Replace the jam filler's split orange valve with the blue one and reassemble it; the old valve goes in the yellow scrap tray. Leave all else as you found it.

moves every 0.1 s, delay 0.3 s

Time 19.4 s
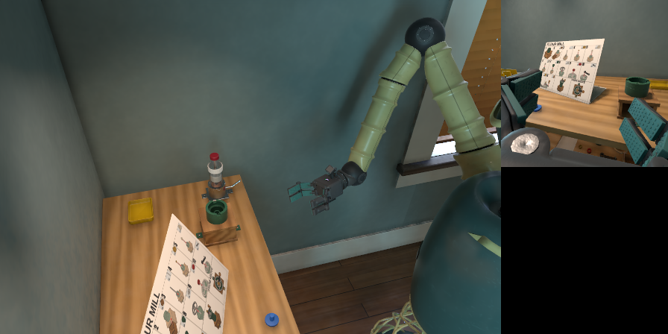C539 R541727482416507447452534581112e636619554

hold
B505500506
B516500521
R497501500 B527501537
B532501545
B529501539
B519501525
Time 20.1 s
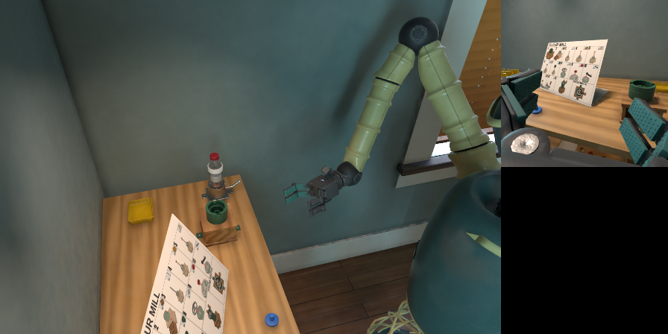C539 R529727476420508440446534577112e622619555

hold
R503499500
hold
hold
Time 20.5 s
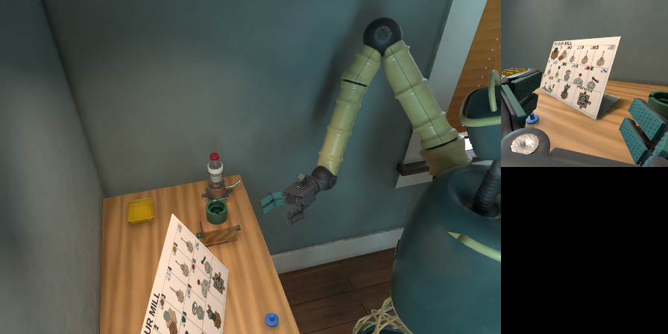C539 R520727470424508435441534573112e604619555

hold
hold
hold
hold
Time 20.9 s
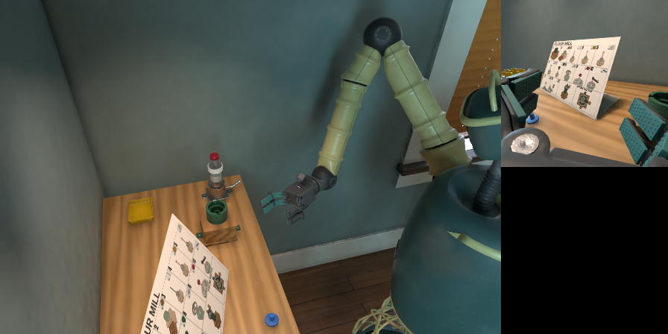C539 R520727470424507435441534573112e603619555

hold
R496497508502501499500
R491494517504502498493
R486490529506503496500
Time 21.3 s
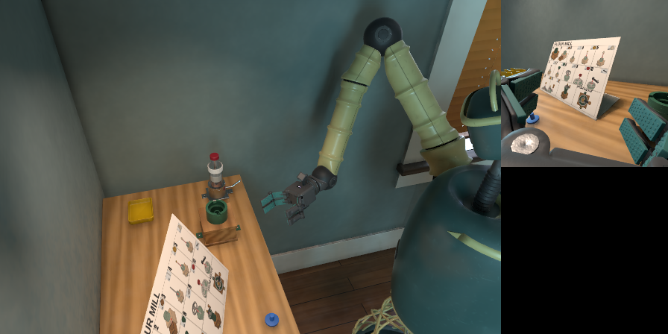C539 R520727471424507435441534573112e604619555

R481489538508505495491
R479487543509506495500
R478486544509506494495e527481491
R477486545509506494500
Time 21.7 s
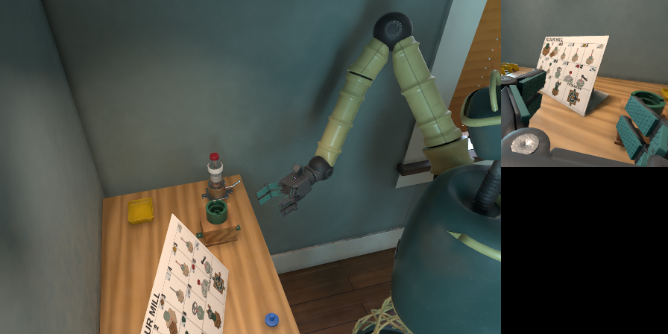C539 R514723483422517440446530579101e614613554

R477486545510507495496
R478486545510507495500
R478486544510507495495
R477486544509507495500
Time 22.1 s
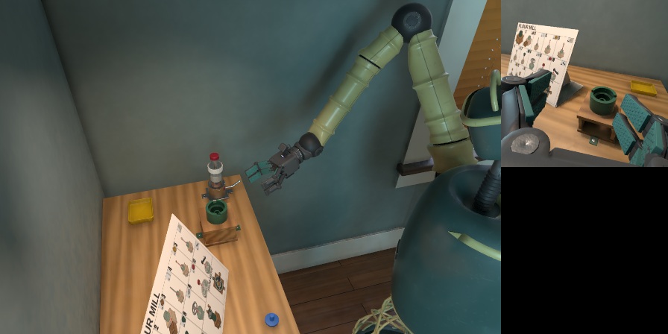C539 R504717503419531450456523587091e624606552

R477486544509507495496e505494493
R478488543509506495500e501495492
R477489541509506496496e497497493
R476491539509507497500e492498492
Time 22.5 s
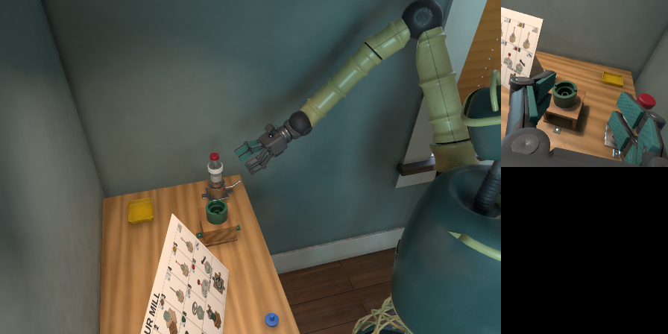C539 R494711523417543463466513593081e629604550

R476494534508506497500e487498490
R480497524506504498500
R485500514504503499500
R493500506502502499500
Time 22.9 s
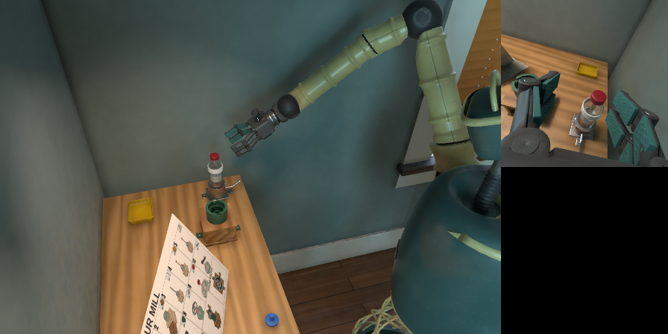C539 R484708540417551476474503597077e626603548

R498500501
hold
R500500499
R499501500
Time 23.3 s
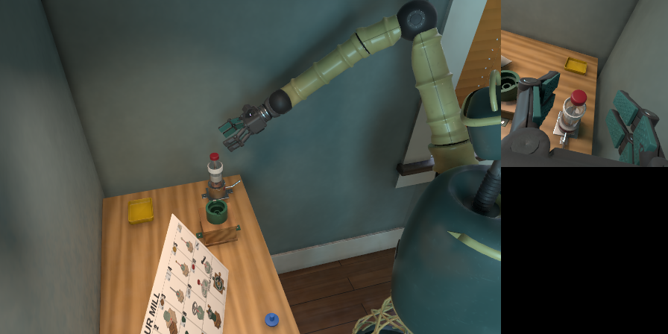C539 R480708544418553481477500597077e622603545

R497506499
R494512497500500500495
R490518496
R486522495500500500490e476509497
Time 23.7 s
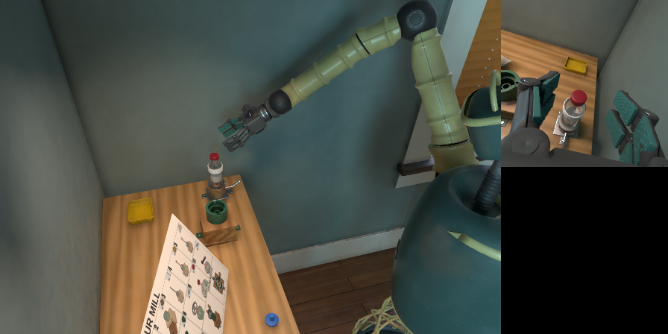C539 R479709544418553481477500597077e621604546

R482521495
R480518495500500501494
R481514495
R484512496
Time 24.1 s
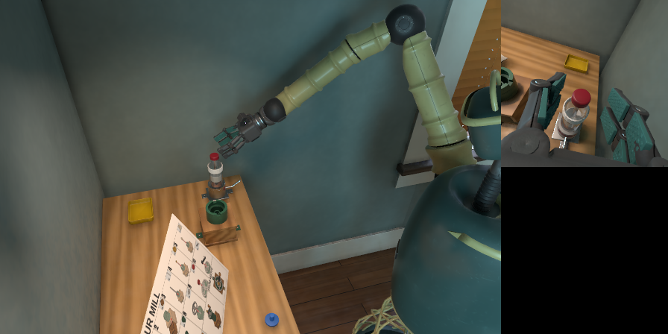C539 R472718542418553481477500597059e612608546

R489507497
R495505498500500500460
R498501499500499500460
R499500499500498500460
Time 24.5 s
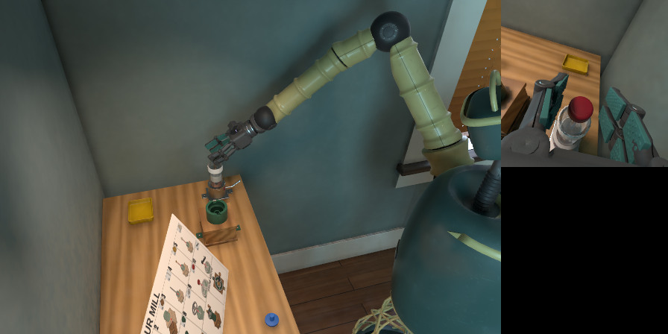C539 R466723540417553480477500597053e603612544

R500500500500498500490
R500500500500499500490
R500500500500500500490
hold
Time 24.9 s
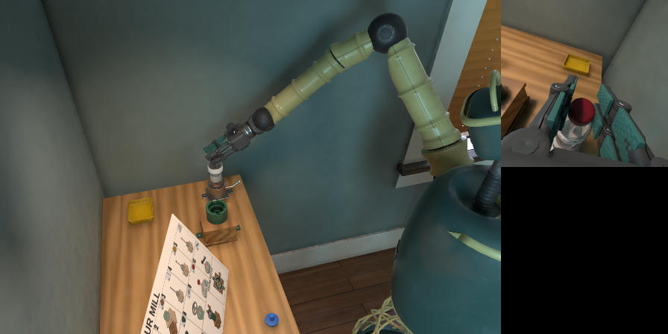C539 R466723540418553478475500597032e603613546

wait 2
R500491499
R500482499
R501469499e516489497
R501459500e516482485
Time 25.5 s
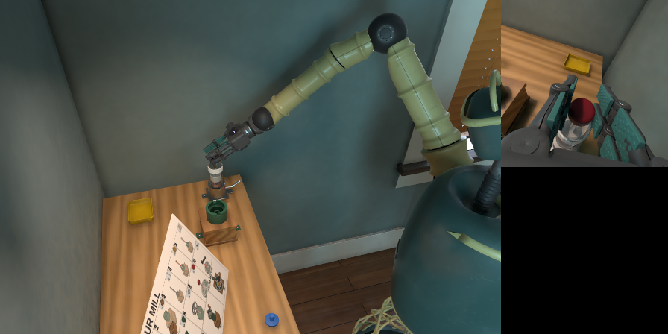C539 R466723540418553478475500597032e604613547

R500455499e511476471
R496456499
R484463499
R471472499
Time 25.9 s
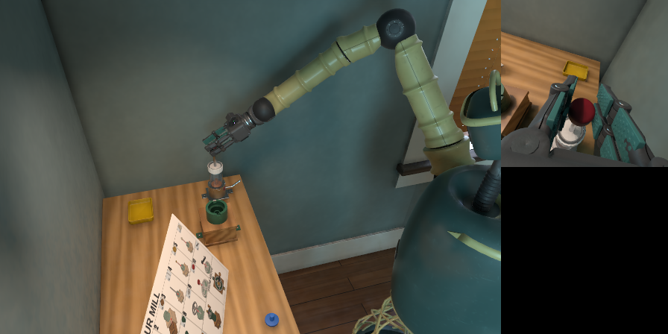C539 R466709541418553478475500597032e610605540

R459483496500502500500
R453491492500503500500
R452497486500504501500
R454503480500505501500e464516474
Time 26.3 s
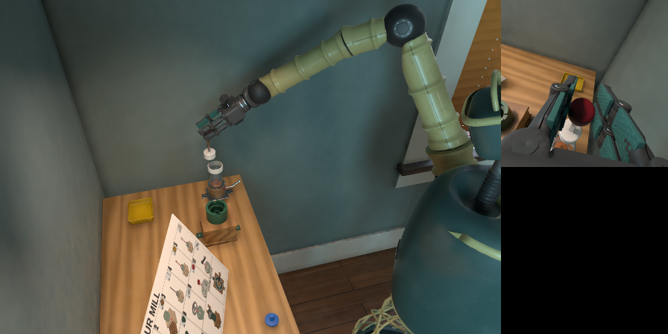C539 R454694540418553479475500597032e602602524

R458510474500507501500
R461514469501507501500
R466518466501507501500
R469521465500508501500
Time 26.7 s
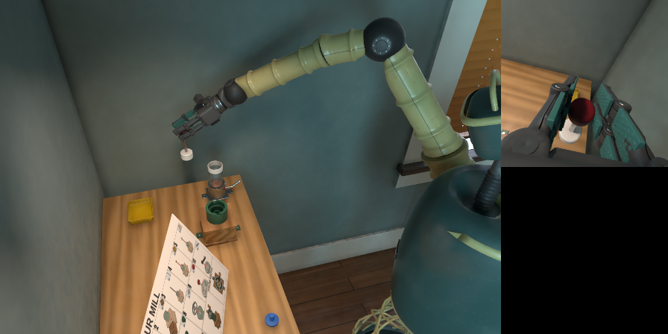C539 R437694534417553483481501598032e586609512

R471522464500508501500
R474522465500508500500e477519485
R481519471500506500500e483517498
R487516478500504500500e491519536
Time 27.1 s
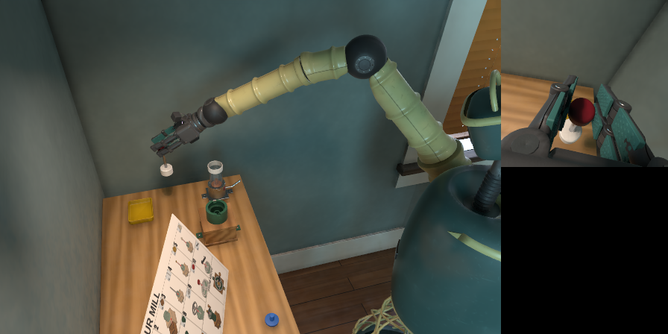C539 R421702519415553493492500600032e574617505

R491511485499504500500e494520547
R492509488499503501500e493517528
R493515478500503500500e489517513
R495522467500505500500e486519506
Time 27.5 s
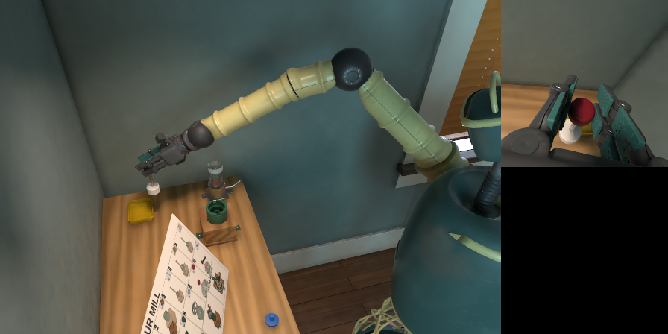C539 R413710507415553501500499600032e568625512

R504527468500506500500e489517507
R515528474500505500500e494512511
R525525480e500507515
R529523485499501500500e504504517
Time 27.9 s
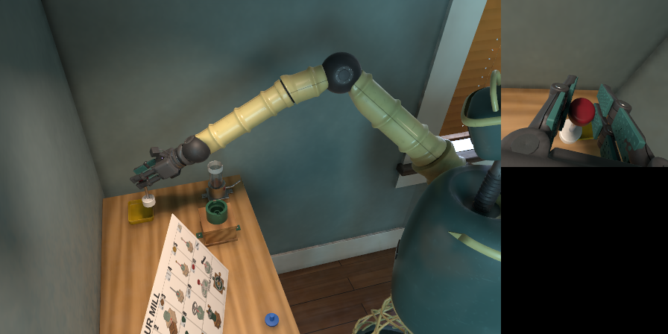C539 R411720495416553507508499600032e563632516

R525524491499501500500e502506516
R516526495
R507525497
R502518499
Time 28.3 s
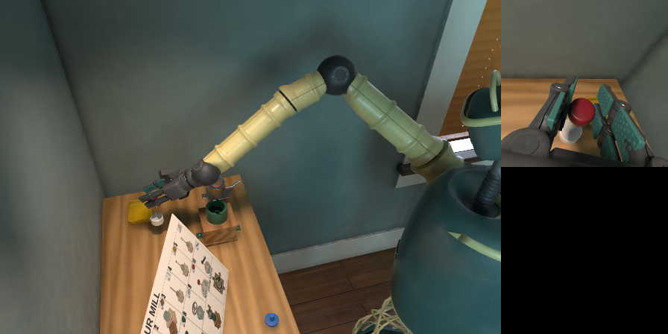C539 R423731488416553510511500599032e564635523

R501510501
hold
R500500500
hold
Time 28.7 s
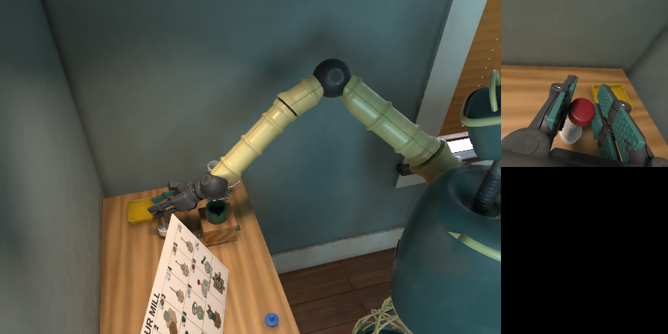C539 R424739487416553509511500599032e562640526

hold
R501502500
R501505500
R500508500
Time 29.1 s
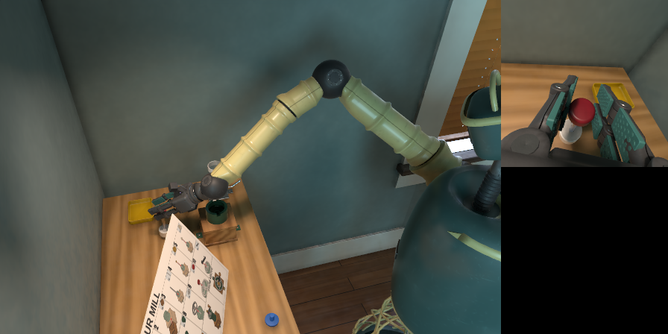C539 R424739487416553509511500599032e562640526

R500509500
R500508500
R500505499
R500503499
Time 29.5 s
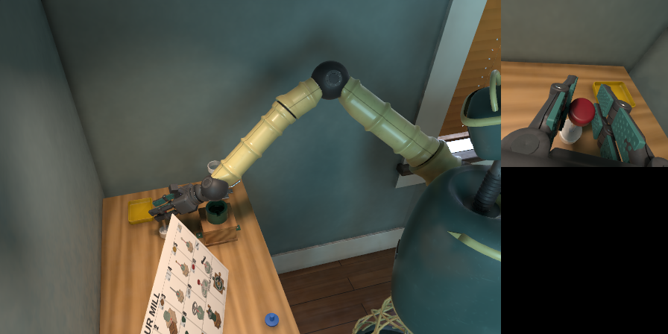C539 R424742487416553509511500599032e561642527

hold
hold
R500502500500500500515
hold
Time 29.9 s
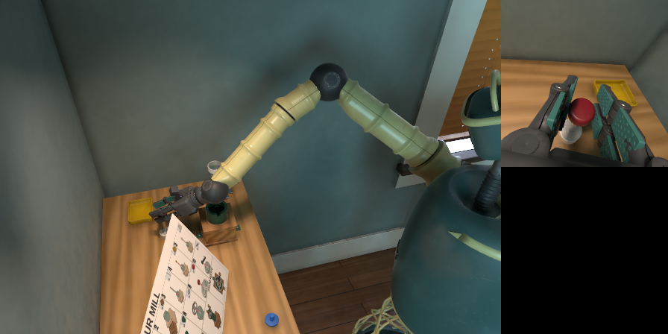C539 R424743487416553510511500599032e560643528

R500500499
R500497499
R500491499
R501485501499501499500
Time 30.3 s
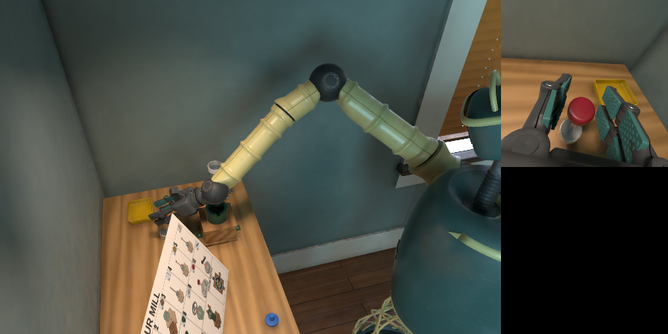C539 R424744487416553510511500599047e560644528

R505476506493504497500
R511470512487508494507e519471496
R516474521481514491500e522477509
R520484525476519489500e521497535
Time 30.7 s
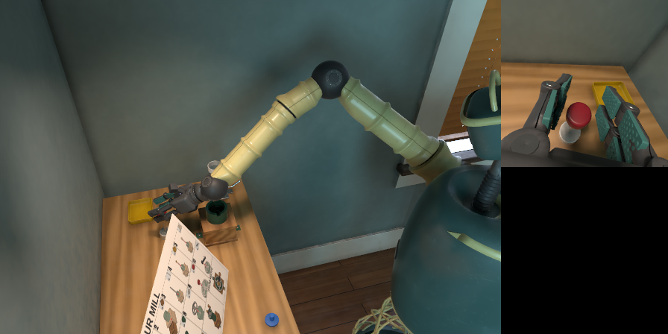C539 R425737488417555510514504599047e563639527

R523492531472523487505e520507546
R526494537470528485500e520509545
R529494537470532483505e519510539
R530495536472534482500e516510533
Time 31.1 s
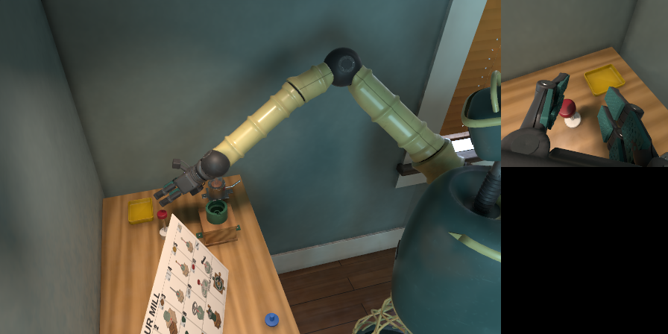C539 R435729501431572509548536580059e572634538

R529497537475536482504
R529497538478538482500
R530497537481540481505
R530497537484541481500
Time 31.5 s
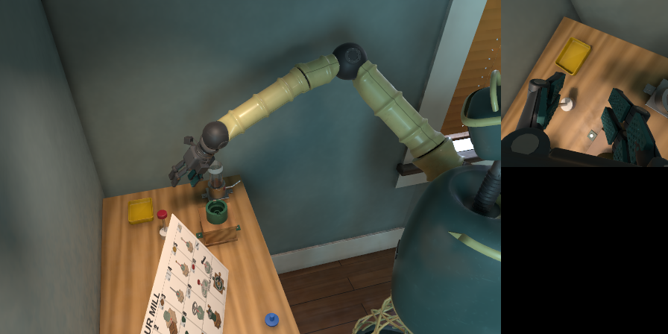C539 R446726515453588506584543534069e580638553

R529500537487542481504
R528503536491541481500
R524506529494534483500
R517507520497524488500
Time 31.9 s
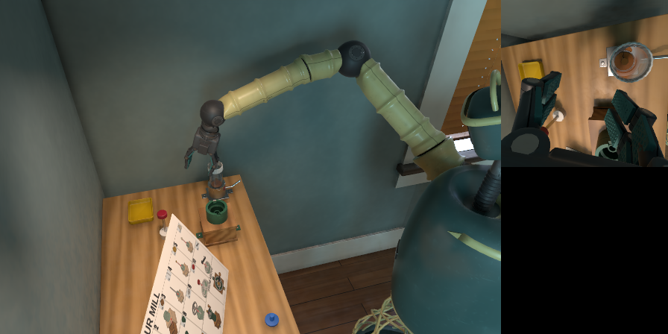C539 R461725533484599502591515461078e584638557

R510506511499514493500
R504503505
R500501501501501499503
R500500500501500499503
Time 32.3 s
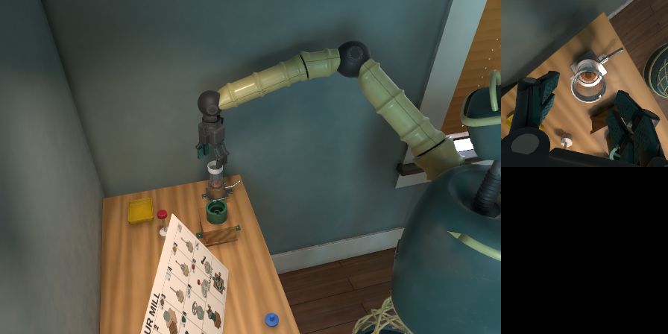C539 R467728541499600499576500435078e583638557

hold
hold
hold
hold
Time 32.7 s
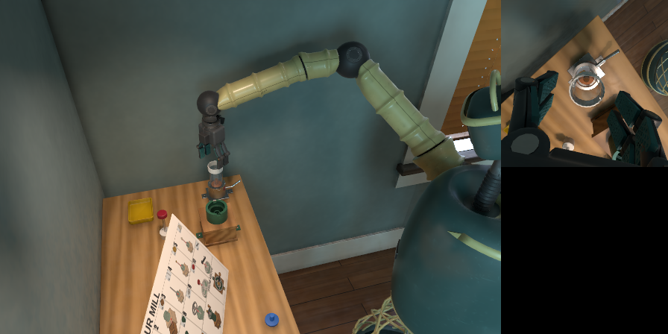C539 R467728541500600500576500435081e582638556

R501508499500500500497
R502516499
R502524499500500500495
R502526499500500500494
R502520499
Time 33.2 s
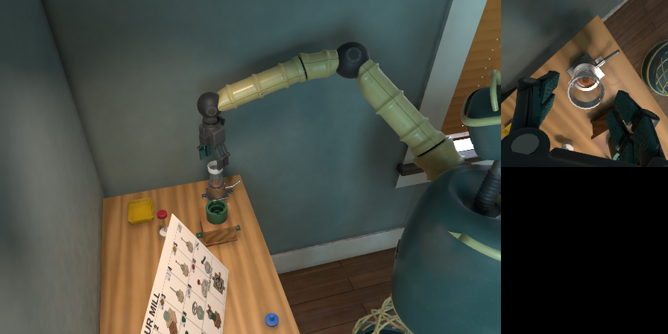C539 R468731541500600500576500435078e582640557

R501511500500500500460
R500504500500498501460
R500501500500497501460
R501501499500498500490
